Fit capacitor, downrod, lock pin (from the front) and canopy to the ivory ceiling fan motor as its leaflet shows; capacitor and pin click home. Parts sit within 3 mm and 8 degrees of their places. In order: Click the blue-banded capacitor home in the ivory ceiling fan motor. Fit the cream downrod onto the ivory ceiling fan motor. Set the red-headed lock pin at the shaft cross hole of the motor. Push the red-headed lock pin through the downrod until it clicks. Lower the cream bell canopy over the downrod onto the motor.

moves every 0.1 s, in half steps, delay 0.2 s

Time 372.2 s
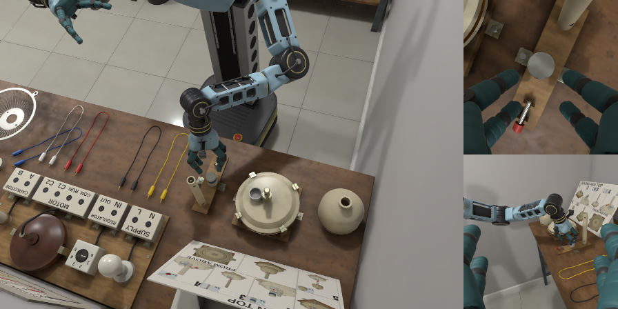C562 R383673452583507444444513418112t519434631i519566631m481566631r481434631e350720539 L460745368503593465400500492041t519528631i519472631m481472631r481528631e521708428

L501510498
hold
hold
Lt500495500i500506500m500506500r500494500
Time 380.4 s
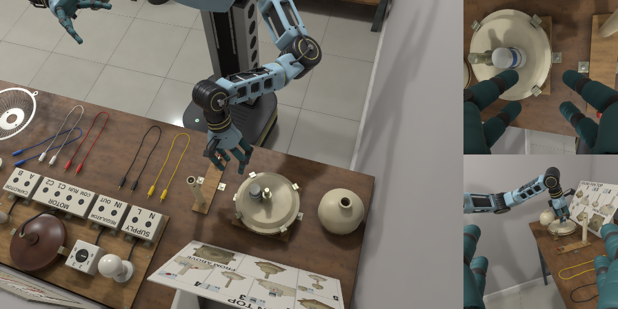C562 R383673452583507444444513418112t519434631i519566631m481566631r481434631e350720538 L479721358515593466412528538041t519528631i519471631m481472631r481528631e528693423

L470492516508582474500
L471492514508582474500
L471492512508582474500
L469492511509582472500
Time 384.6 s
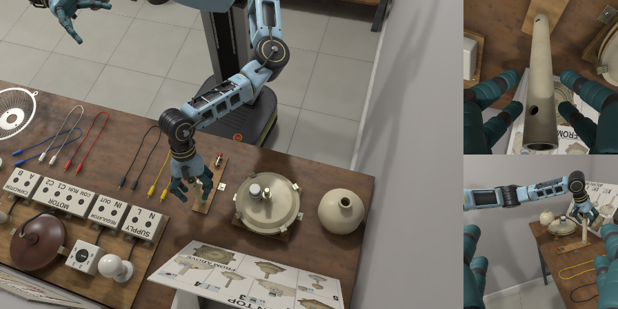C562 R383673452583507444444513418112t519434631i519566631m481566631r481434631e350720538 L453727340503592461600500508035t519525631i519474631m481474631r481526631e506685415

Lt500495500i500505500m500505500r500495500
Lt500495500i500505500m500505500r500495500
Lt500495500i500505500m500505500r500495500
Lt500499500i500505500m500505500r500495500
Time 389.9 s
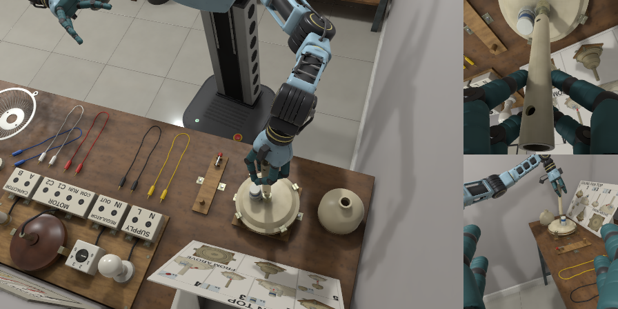C562 R383673451583507444444513418112t519434631i519566631m481566631r481434631e350720538 L499697337470592475569503428016t519515630i519483631m481495630r481505630e534673421

L499520504
hold
hold
hold
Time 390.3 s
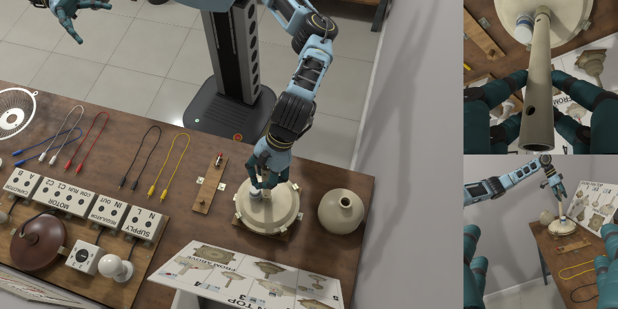C562 R383673451583507444444513418112t519434631i519566631m481566631r481434631e350720539 L499704337470592475569503428016t519515630i519483631m481495630r481505630e536674422

hold
L501500503t500488495i500520491m500517490r500483490
Lt500501500i500499500m500499500r500499500
Lt500502500i500498500m500498500r500502500
Lt500504500i500496500m500496500r500504500
Lt500510500i500490500m500485500r500516500
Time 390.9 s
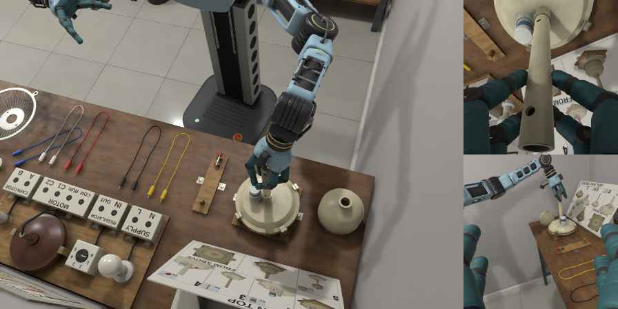C562 R383673452583507444444513418112t519434631i519566631m481566631r481434631e350720539 L499704338470592475569503428019t519516630i519481631m481493630r481506630e536674422

Lt500516500i500486500m500480500r500520500
Lt500510500i500491500
Lt500503500i500498500m500489500r500511500
hold
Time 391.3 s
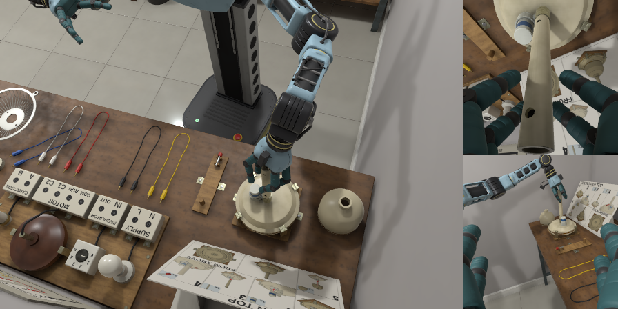C562 R383673451583507444444513418112t519434631i519566631m481566631r481434631e350720539 L499704337470592475569503428041t519528631i519471631m481479631r481521631e536675422

hold
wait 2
L513498516
L529498532
L551498550
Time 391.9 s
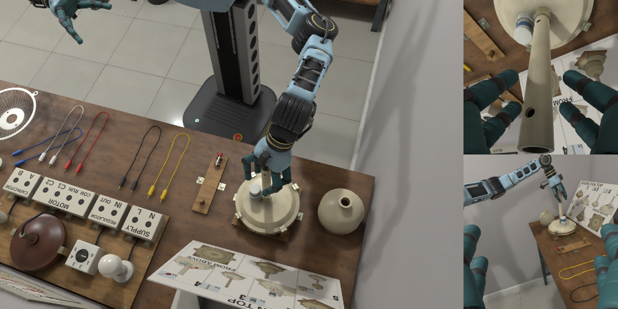C562 R383673451583507444444513418112t519434631i519566631m481566631r481434631e350720539 L499704337470592475569503428042t519529631i519471631m481472631r481528631e536675422

L559500563
L548508573502496501500
L520520578503492499500
L485534584503486499500
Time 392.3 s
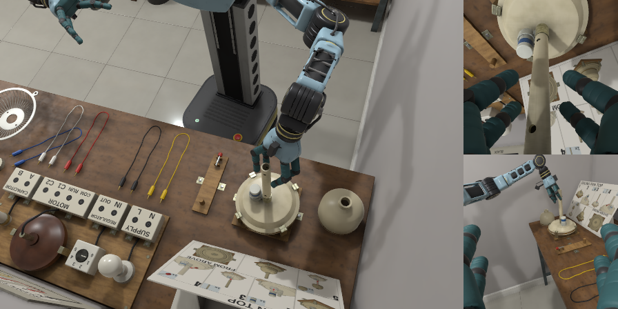C562 R383673451583507445444513418112t519434631i519566631m481566631r481434631e350720539 L506704344471592474570502428041t519529631i519471631m481472631r481528631e545674429

L457546589503482499500
L439554592503478499500
L429558592504476498500
L423558591504476498500
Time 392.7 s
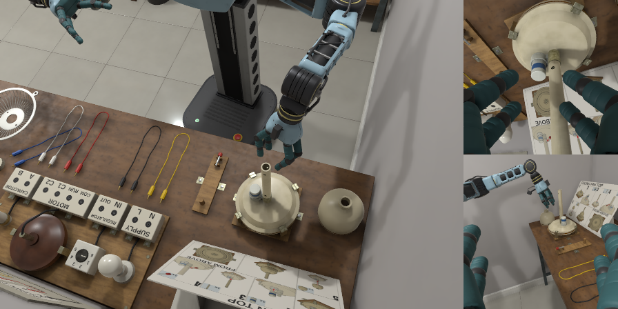C562 R383673451583507445444513418112t519434631i519566631m481566631r481434631e350720538 L506709358474592472575501434041t519529631i519471631m481472631r481528631e556671440

L420560588503476499500
L417562584501476498500
L417562582501476498500
L419566578503478499500
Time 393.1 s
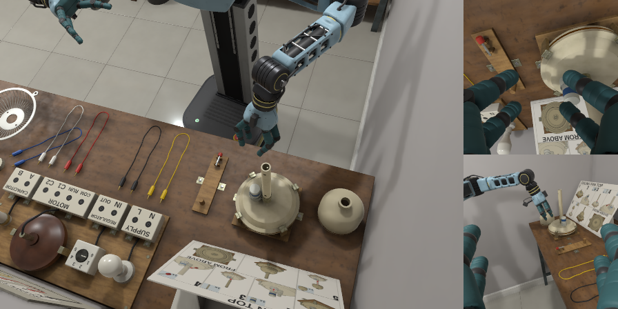C562 R383673452583507444444513418112t519434631i519566631m481566631r481434631e350720538 L493720373480593470584501446041t519529631i519471631m481472631r481528631e559669443

L421568572503478499500
L429572563503480499500
L438570550501482498500e458548462
L456562531500488500500
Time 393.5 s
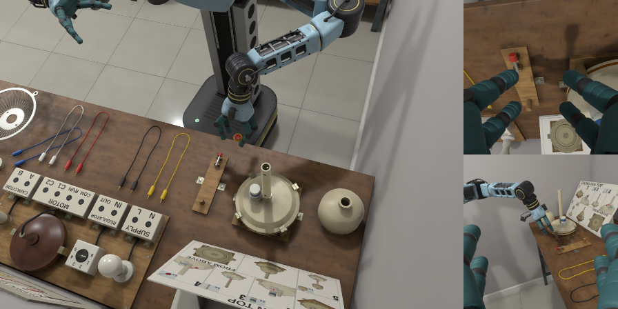C562 R383673452583507444444513418112t519434631i519566631m481566631r481434631e350720538 L479731386485594468591500458041t519529631i519471631m481472631r481528631e555675439

L471548514500494500500
L487530506
hold
hold
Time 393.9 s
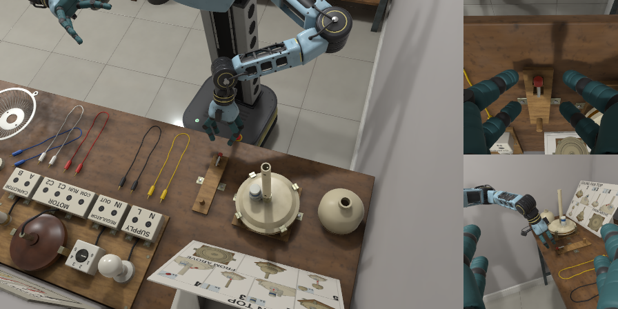C562 R383673451583507444444513418112t519434631i519566631m481566631r481434631e350720538 L470743392489594467594500466041t519529631i519471631m481472631r481528631e548683433

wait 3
L502498501
L503498499
hold
hold
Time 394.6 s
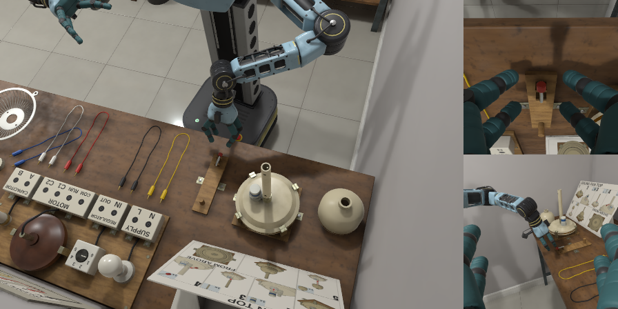C562 R383673452583507444444513418112t519434631i519566631m481566631r481434631e350720538 L469744392488594467594500466041t519529631i519471631m481472631r481528631e548683433

hold
L498514496500498500500
L496530492
L494546487
L494548484
